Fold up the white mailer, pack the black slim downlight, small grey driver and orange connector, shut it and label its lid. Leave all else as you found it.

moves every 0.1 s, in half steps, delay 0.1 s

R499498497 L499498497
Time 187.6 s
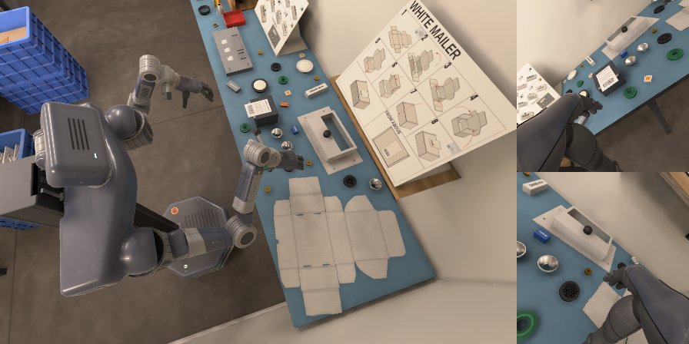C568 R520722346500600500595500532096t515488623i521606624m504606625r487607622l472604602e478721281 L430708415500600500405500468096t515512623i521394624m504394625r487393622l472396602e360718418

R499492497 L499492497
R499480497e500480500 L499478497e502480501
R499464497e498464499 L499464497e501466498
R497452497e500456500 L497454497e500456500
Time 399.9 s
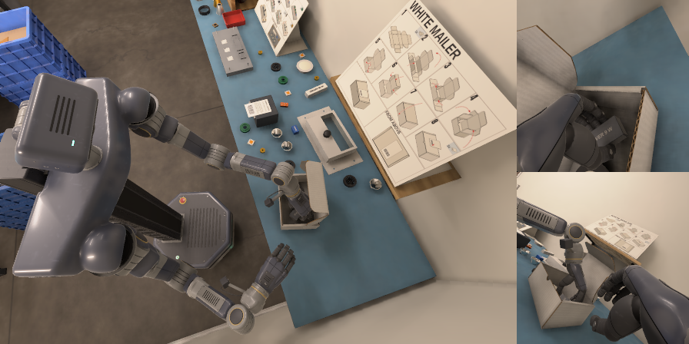C568 R513718263542570557542429557031t515524624i521570625m504570625r487571621l472573609e423738244 L535750305500600500428500569031t515477624i521431625m504431625r488431622l473433609e451723357

Lt500501500i500499500m500499500r500499500l500499500
L498500502t500502500i500498500m500498500r500498500l500497500
Lt500503500i500497500m500497500r500496500l500496500
Lt500504500i500496500m500496500r500495500l500495500
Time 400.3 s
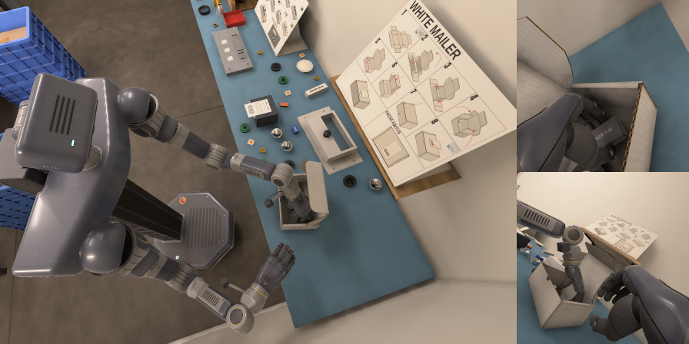C568 R513718263542570557542429557031t515524624i521570625m504570625r487571621l472573609e423738244 L534752305500600500427500569035t515479625i521429625m504429625r488429622l473431609e451723357

Lt500505500i500494500m500494500r500493500l500490500
Ll500491500
hold
hold
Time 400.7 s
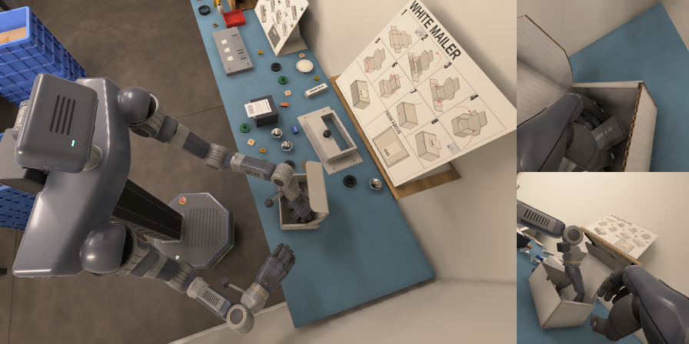C568 R513718263542570557542429557031t515524624i521570625m504570625r487571621l472573609e423738244 L534752305500600500427500569046t515484624i521423625m504423625r488422622l473421609e451723357

Ll499499500
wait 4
L497498504
hold
hold
hold
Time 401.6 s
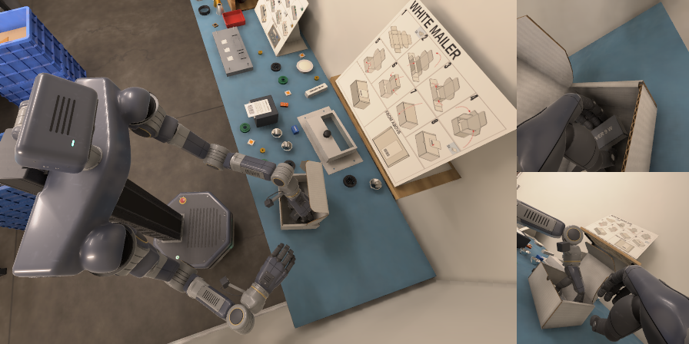C568 R513718263542570557542429557031t515524624i521570625m504570625r487571621l472573609e423738244 L534751305500600500427500569047t515485624i521423625m504422625r488422622l472420609e451723357

L498474502
L495450505500498500500
L488440531500486500500
L478442560500472500500
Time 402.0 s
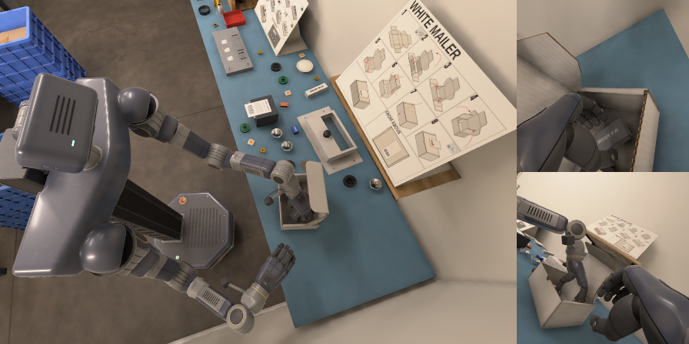C568 R513718263542570557542429557031t515524624i521570625m504570625r487571621l472573609e423738244 L534745306500600500426500567047t515485624i521423625m504422625r488421622l472420609e452722357

L472442575500466500500
L466444578500466500500
L459454579500466502500
L453466581500466502500
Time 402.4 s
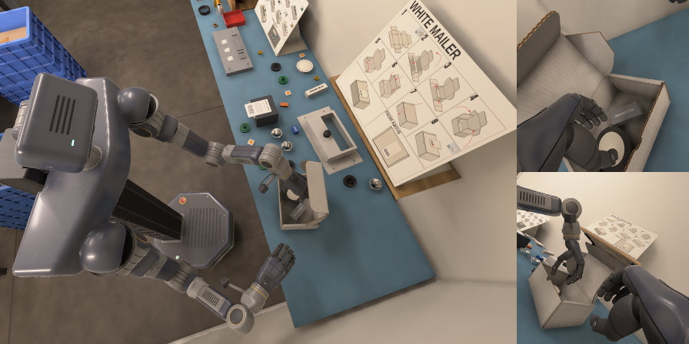C568 R513718264542570557542429557031t515524624i521570625m504570625r487571621l472573609e423738244 L528732322501600500412501547047t515485624i521423625m504422625r488421622l472420609e449726361

L451478584500466502500
L456488589502464502500
L472494593502464500500
L489498597500466500500
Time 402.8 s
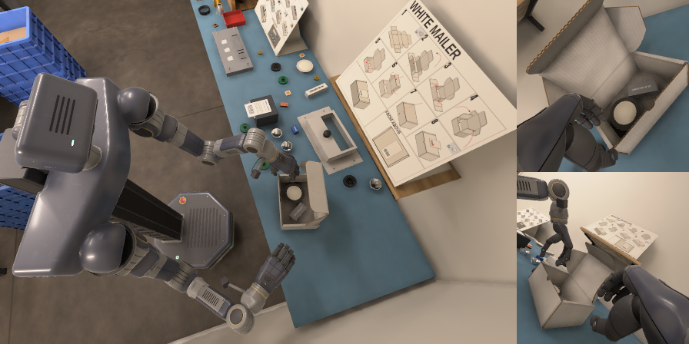C568 R513718264542570557542429557031t515524624i521570625m504570625r487571621l472573609e423738244 L518728340500600500402500522047t515485624i521423625m504422625r488421622l472420609e442730365

L505498598500466502500
L516494595502464502500
L518490591502466500500
L515486589500466500500
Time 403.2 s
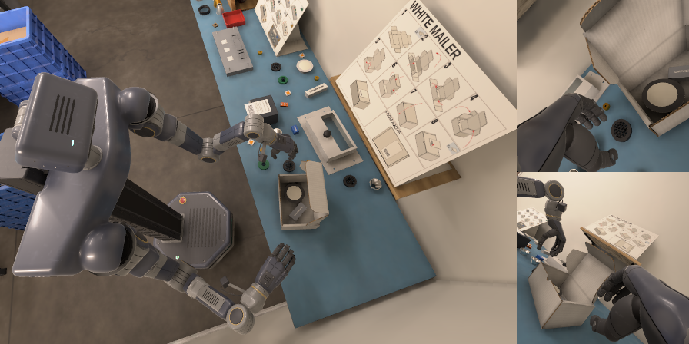C568 R513718264542570557542429557031t515524624i521570625m504570625r487571621l472573609e423738244 L520727361500600500400500495047t515485624i521423625m504422625r488421622l472420609e441731368

L509482588500466500500e517488524
L505480585500464500500
L497478582502464500500
L493474582502466498500
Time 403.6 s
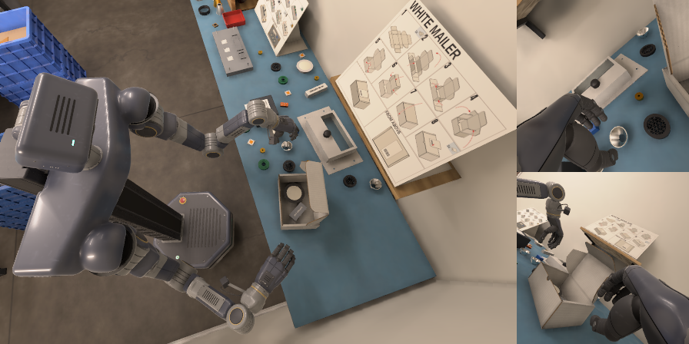C568 R513718264542570557542429557031t515524624i521570625m504570625r487571621l472573609e423738244 L522724380499600499405499469047t515485624i521423625m504422625r488421622l472420609e444729373

L489474583500466498500
L485474583500466500500
L483474584500466500500
L484476579500468500500
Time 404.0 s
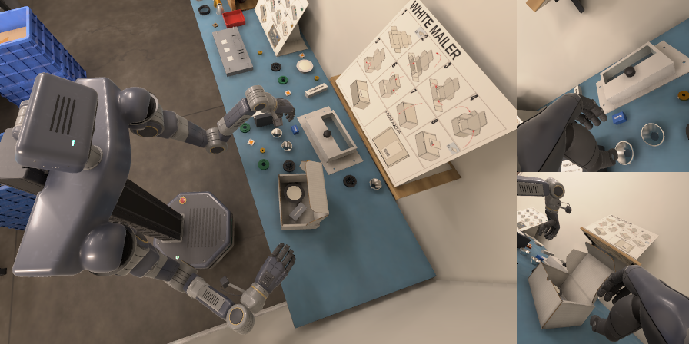C568 R513718264542570557542429557031t515524624i521570625m504570625r487571621l472573609e423738244 L520718398500600500416500446047t515485624i521423625m504422625r488421622l472420609e448726377

L490484549502480500500
hold
L498498500
L498498498500500500500
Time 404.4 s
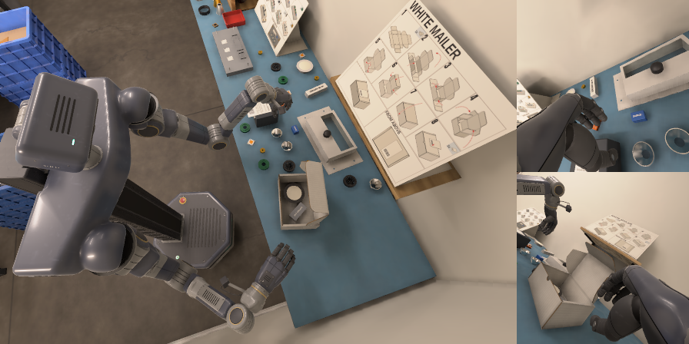C568 R513718264542570557542429557031t515524624i521570625m504570625r487571621l472573609e423738244 L518716407500600500423500436047t515485624i521423625m504422625r488421622l472420609e450723380

B501500501
B508497506
B521492515
B534487525
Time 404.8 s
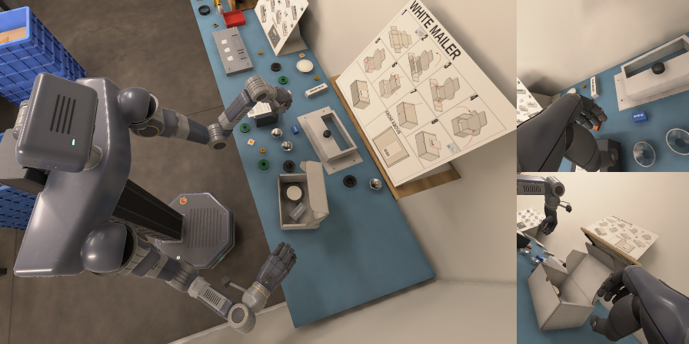C568 R515717265542570558541429557031t515524624i521570625m504570625r487571621l472573609e425738244 L519715408500600500424500435047t515485624i521423625m504422625r488421622l472420609e451723380

B541484530
B541485529
B532488523
B518493513
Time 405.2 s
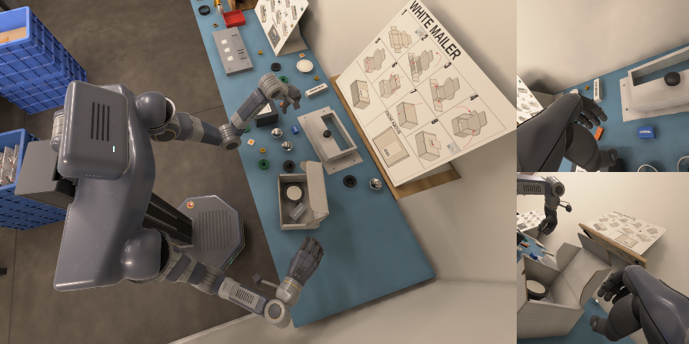C568 R539718270536570561536429560031t515524624i521570625m504570625r487571621l472573609e447738242 L530716413499600500430500428047t515485624i521423625m504422625r488421622l472420609e462723380

hold
hold
hold
hold
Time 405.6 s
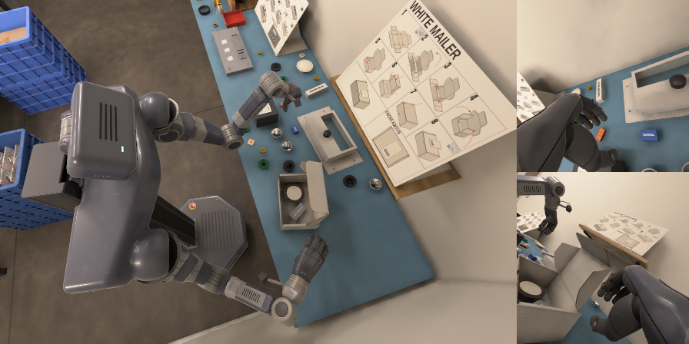C568 R539717272536570562535429561031t515524624i521570625m504570625r487571621l472573609e453739242 L528715415500600500431500427047t515485624i521423625m504422625r488421622l472420609e464723380

hold
hold
L496498499
hold
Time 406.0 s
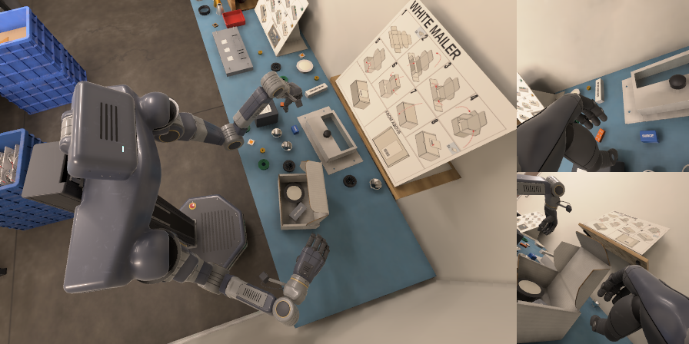C568 R541718272536570561535429561031t515524624i521570625m504570625r487571621l472573609e453738242 L530716415500600500431500428047t515485624i521423625m504422625r488421622l472420609e464723380

hold
hold
L499516522502486499500t500496500i500502500r500502500l500501500
L497534547505472497500t501491499i500504500m500502500
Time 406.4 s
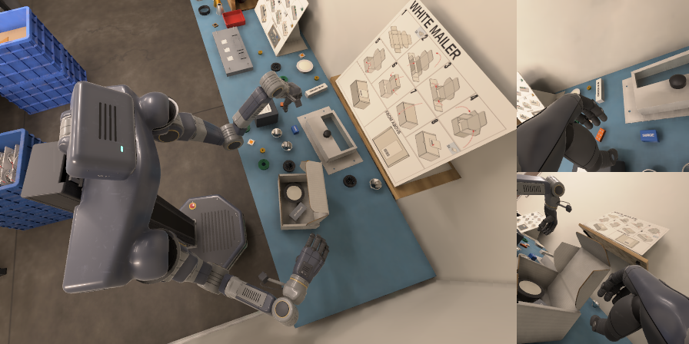C568 R540718272536570561535429561031t515524624i521570625m504570625r487571621l472573609e453738242 L530716415500600500432500427047t515484624i521423625m504422625r488422622l472420609e464723380

L495540554507466496500t500496500i500502500m500501500r500501500l500501500
L493540554507466496500t500502500i500499500
L495538554507468496500
L495540554507468498500
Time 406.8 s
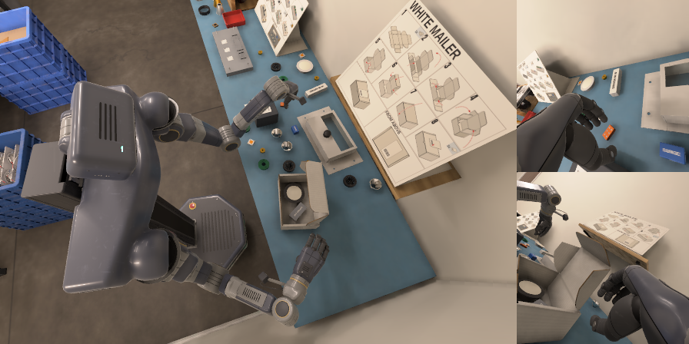C568 R540718272536570561535429561031t515524624i521570625m504570625r487571621l472573609e453738242 L529725427502600505453506412042t515481624i521425625m504424625r488423622l472421609e461726380

L495538552509466498500
L495538552509466496500
L496538550507468496500
L497534547505472495500
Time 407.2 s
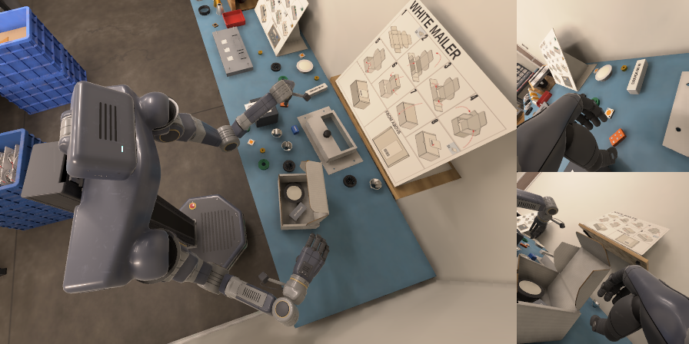C568 R540718272536570561535429561031t515524624i521570625m504570625r487571621l472573609e453738242 L528734439502599511476511404044t515482624i521424625m504424625r488423622l472421609e460727380

L497518528505484497500
L498504510
hold
L498498500500500500500
L498502500
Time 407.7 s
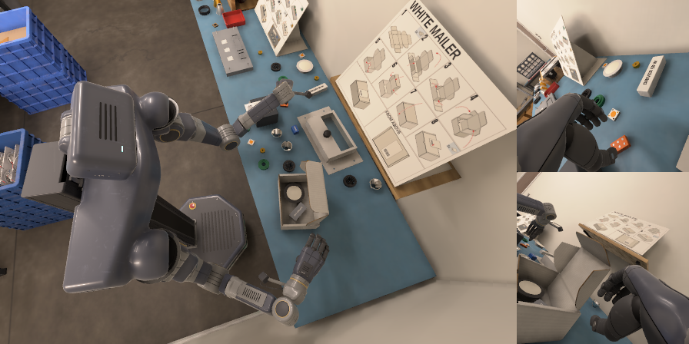C568 R540718272536570561535429561031t515524624i521570625m504570625r487571621l472573609e453738242 L528737444502599514486514402044t515482624i521424625m504424625r488423622l472421609e460726381

L496522501492498500500
L493542502485498502500
L493550504483498504500
L493548504483498502500
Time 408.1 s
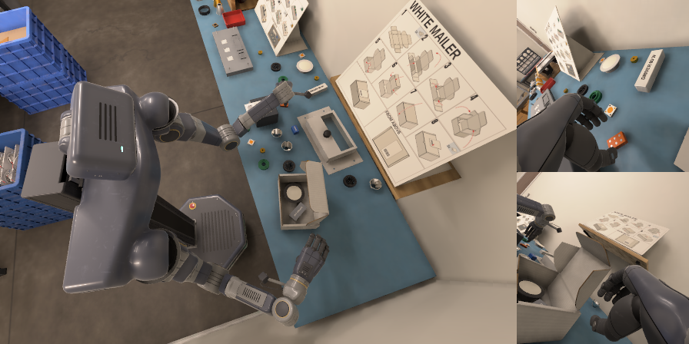C568 R540718272536570561535429561031t515524624i521570625m504570625r487571621l472573609e453738242 L528742445501600508487508401044t515482624i521424625m504424625r488423622l472421609e460726381

L496540501490500500500
L498532500496500499500
L498516500
hold
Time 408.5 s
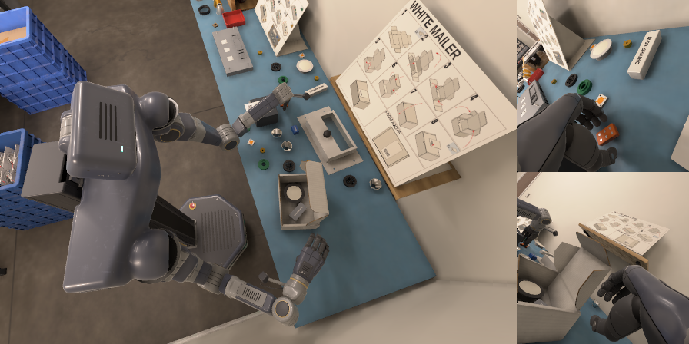C568 R540718272536570561535429561031t515524624i521570625m504570625r487571621l472573609e453738242 L527752445500600500488500401044t515482624i521424625m504424625r488423622l472421609e459727381

L498500500
hold
hold
hold
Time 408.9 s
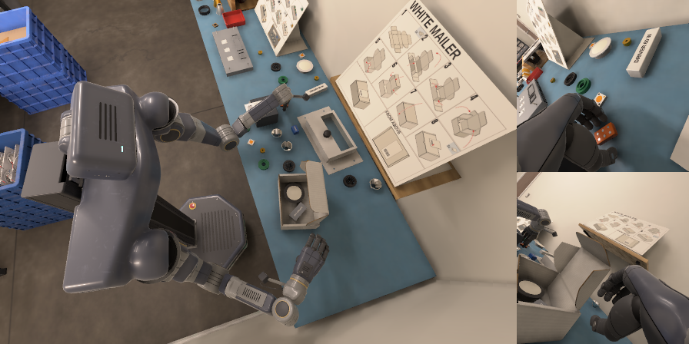C568 R540718272536570561535429561031t515524624i521570625m504570625r487571621l472573609e453738242 L527753445500600500488500401044t515482624i521424625m504424625r488423622l472421609e459727381

Lt500495500i500505500m500505500r500505500l500506500
hold
Li500505500m500505500r500505500l500505500
Lt500496500i500505500m500505500r500505500l500505500
Lt500496500i500505500m500504500r500505500l500505500
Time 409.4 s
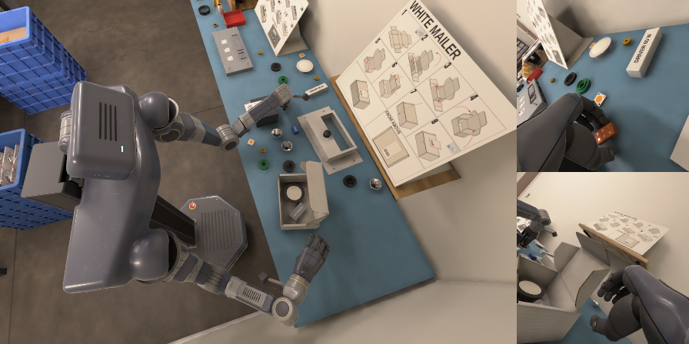C568 R540718272536570561535429561031t515524624i521570625m504570625r487571621l472573609e453738242 L527753445500600500488500401034t515478624i521429625m504429625r488428622l472427609e459727381

Lt500496500i500505500m500505500r500505500l500505500
Lt500496500i500505500m500505500r500505500l500505500
Lt500496500i500505500m500505500r500505500l500505500
Lt500496500i500505500m500505500r500505500l500505500
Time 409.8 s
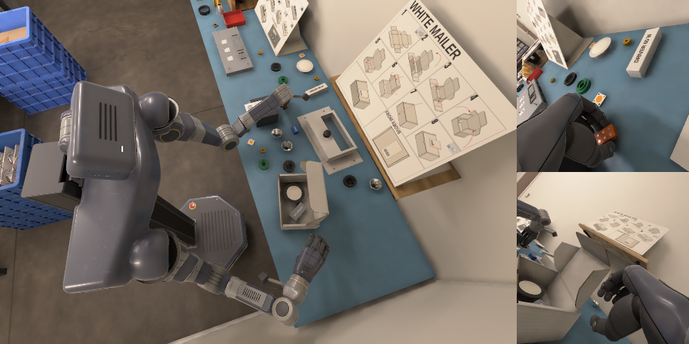C568 R540718272536570561535429561031t515524624i521570625m504570625r487571621l472573609e453738242 L527753445500600500488500401022t515473624i521436626m504435625r488435622l472434609e459727381

Lt500498500i500506500m500505500r500505500l500505500
Lt500497499i500502499m500500499r500505500l500505500
Lt500491497i500503498m500500499
Lt501485496i500505498m500501499
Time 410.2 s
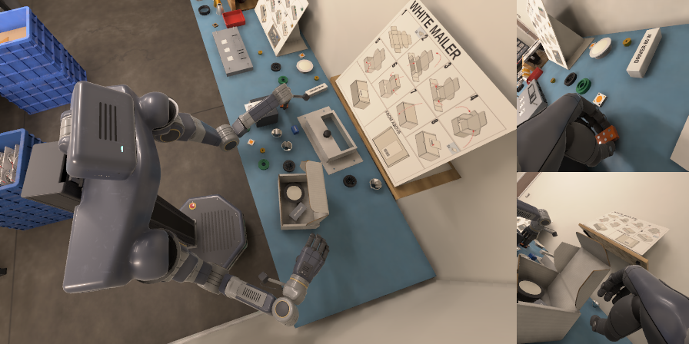C568 R540718272536570561535429561031t515524624i521570625m504570625r487571621l472573609e453738242 L527752445500600500488500401019t515473625i521439626m504438625r487441622l472440609e459727381

Lt501485496i500507498m500503499r500503499
Li499508498m500504499
Li499509497
hold
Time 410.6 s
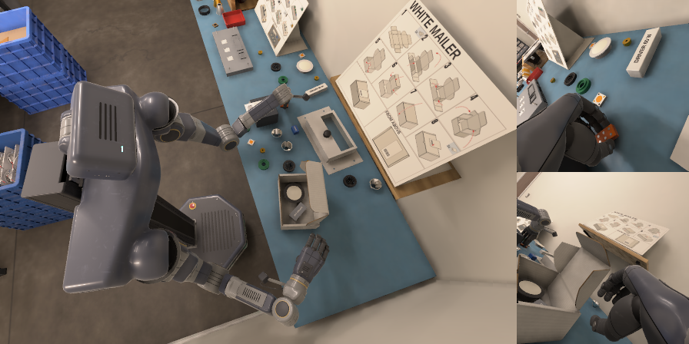C568 R540718272536570561535429561031t515524624i521570625m504570625r487571621l472573609e453738242 L527753445500600500488500401017t516470624i521438626m504438625r487442622l472441609e459727381

Lt500487496
hold
L498484500
L498462500
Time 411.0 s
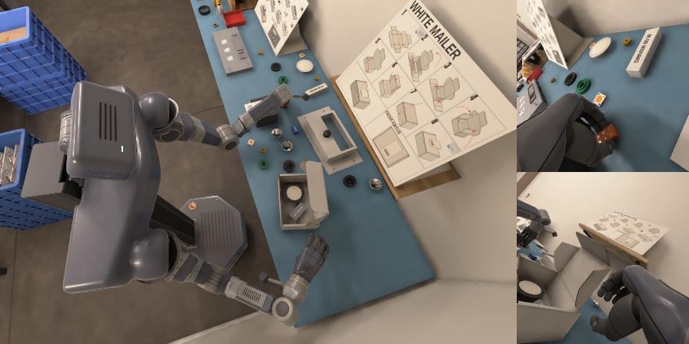C568 R540718272536570561535429561031t515524624i521570625m504570625r487571621l472573609e453738242 L527752445500600500488500401017t516470624i521438625m504438625r487442622l472441609e459727381

L498450483500508500500
L498454456500524500500
L499466436500534498500
L500476432500536498500
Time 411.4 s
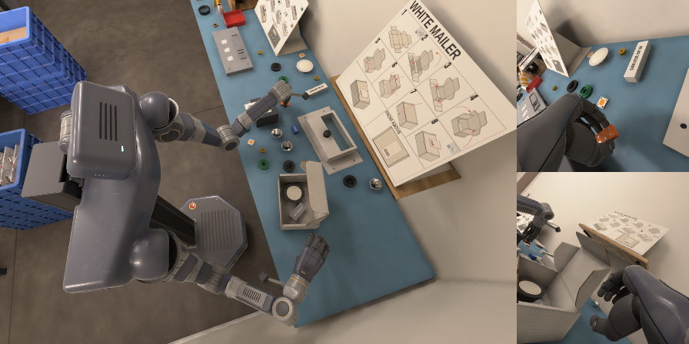C568 R540718272536570561535429561031t515524624i521570625m504570625r487571621l472573609e453738242 L527742437501600500473501404017t516470624i521438625m504438625r487442622l472441609e458728379

L502484433500536498500
L502488433500536498500
L500492432500536498500
L500494432500536498500t499487497r501503499
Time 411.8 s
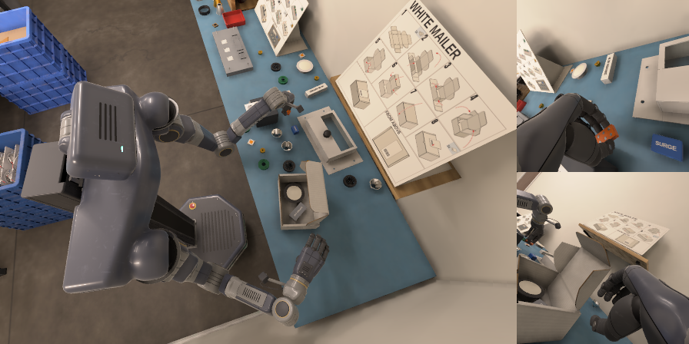C568 R540718272536570561535429561031t515524624i521570625m504570625r487571621l472573609e453738242 L528740424502600501451502413017t516470624i521438625m504438625r487442622l472441609e454732376

L500494434500536498500
L500494434500536498500
L498494432499536498500
L494494431499536498500t498490497i500505499m501502499r500502499
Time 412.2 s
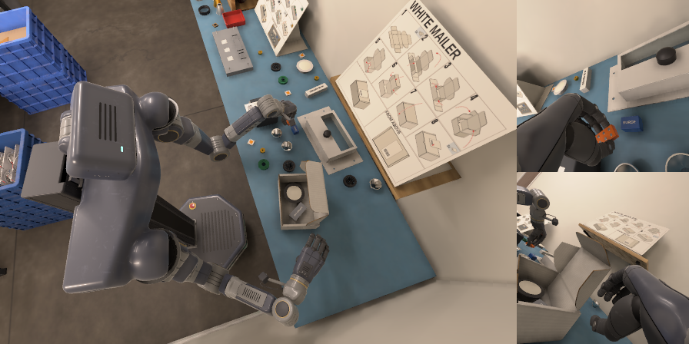C568 R540718272536570561535429561031t515524624i521570625m504570625r487571621l472573609e453738242 L528739409504600501429503430017t516471624i521438625m504438625r488442622l472441609e449735373

L490494432500536498500
L490492432500536498500
L490490432500536500500
L488490433500536500500
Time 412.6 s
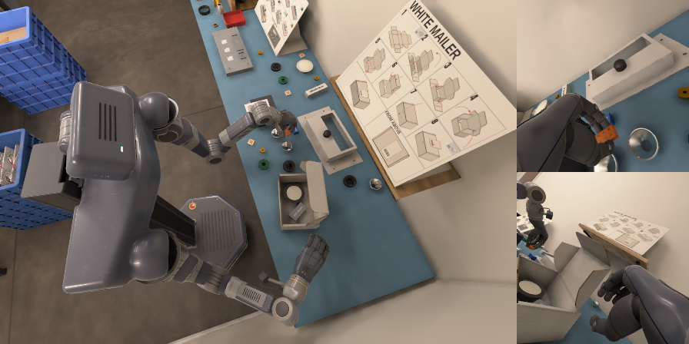C568 R540718272536570561535429561031t515524624i521570625m504570625r487571621l472573609e453738242 L527737394505600500413505452018t515471624i521438626m504438625r487441622l472441609e444738370

L488488433500536498500
L488488431500536498500
L490488432500536498500
L490488432499536498500
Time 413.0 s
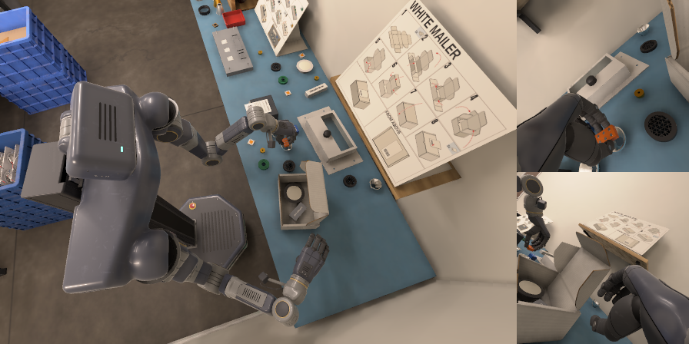C568 R540718272536570561535429561031t515524624i521570625m504570625r487571621l472573609e453738242 L524735379506600499403506478018t515471624i521438626m504438625r487441622l472441609e441739368

L490488432499536498500
L492488434500536498500
L492486434500536498500
L490486434500536498500t500491498
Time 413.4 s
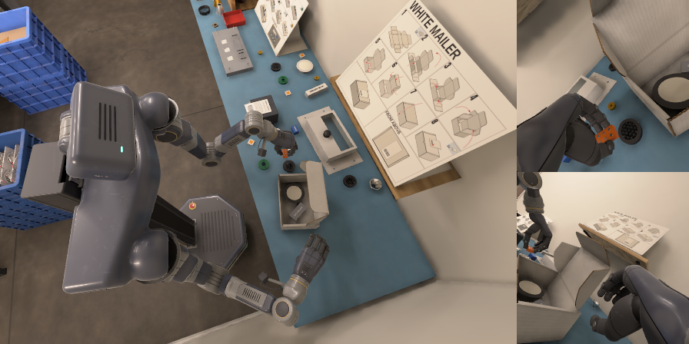C568 R540718272536570561535429561031t515524624i521570625m504570625r487571621l472573609e453738242 L523732364507600497400507505018t515471624i521438626m504438625r487441622l472441609e441739367

L490488434500536498500
L490488434500536498500
L490486432500536498500
L492486432499534498500
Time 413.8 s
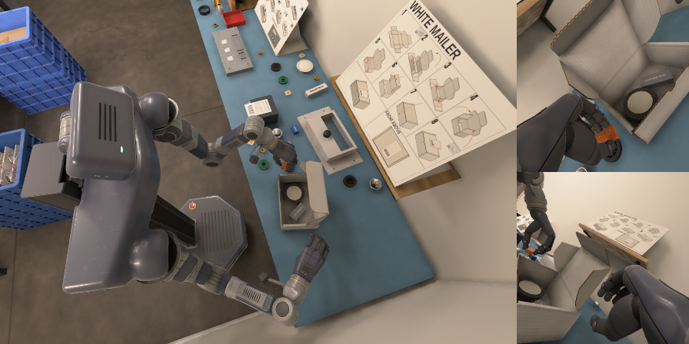C568 R540718272536570561535429561031t515524624i521570625m504570625r487571621l472573609e453738242 L521730349508600496406509532018t515471624i521438626m504438625r487442622l472441609e443738367

L496486433499536498500
L498488434500536498500
L502488435500536498500e534486504
L504488435500534500500e536482503
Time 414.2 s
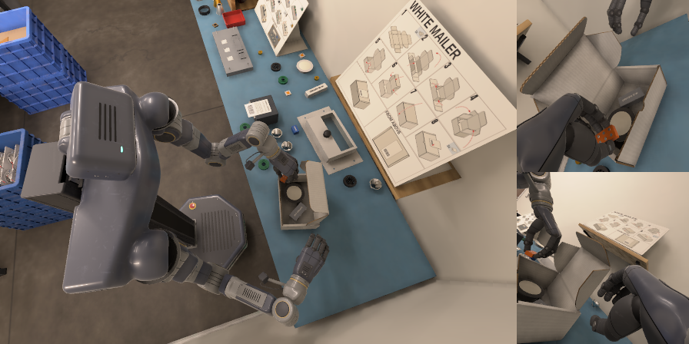C568 R540718272536570561535429561031t515524624i521570625m504570625r487571621l472573609e453738242 L521727333508600494418510556018t515471624i521438626m504438625r487442622l472441609e448736366

L503488453500526500500t500489497i500506498
L501494478t500490497
Li500505498
hold
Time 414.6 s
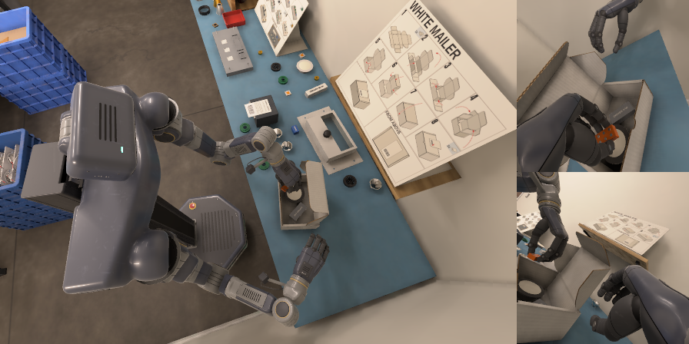C568 R540718271536570562535429561031t515524624i521570625m504570625r487571621l472573609e453738242 L522725325507600493428510568018t515471624i521439625m504438625r487442622l472441609e453733366

Lt500490498
hold
L500502502
L512524501501500502500
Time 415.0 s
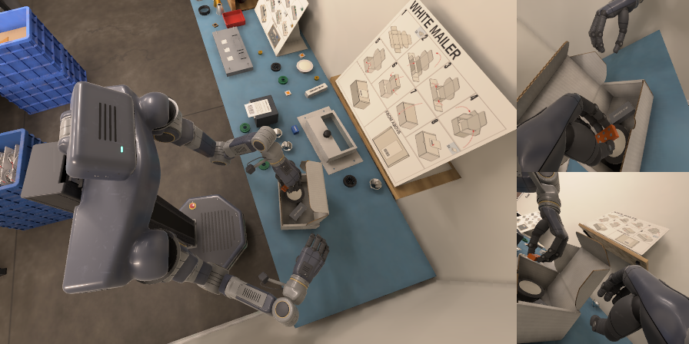C568 R540718271536570562535429561031t515524624i521570625m504570625r487571621l472573609e453738242 L522725325507600493427510568018t515471624i521438625m504438625r487442622l472441609e453734366

L526546502505500505500
L531556501507500506500
L531556501507500506500
L529554501507500506500t500488497i499506499m499504499
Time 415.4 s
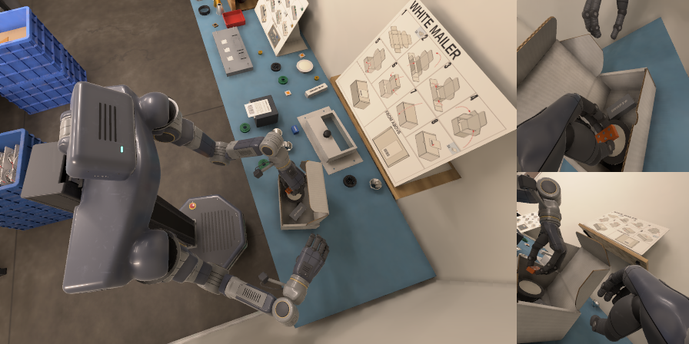C568 R540718271536570561535429561031t515524624i521570625m504570625r487571621l472573609e453738242 L527736325503600497427504568018t515471624i521438625m504438625r487442622l472441609e453734366

L525546500505500503500t500487496i499507498
L512534501t500486496i499508498m500504498
L502524500500500500500t500490497i500506498m500503498
L498512501t500497500i500502500m500501500r500501500
